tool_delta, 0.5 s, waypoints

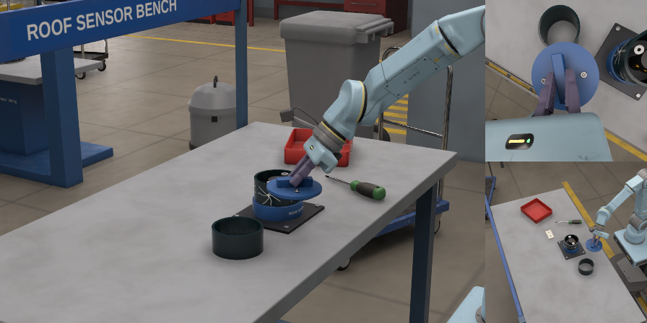R 97 536 1522, -65 76 -7, -12 -1 99, 15. Camera 681, 0 31 95, 100 1 0

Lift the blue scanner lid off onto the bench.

R438442568518500480485
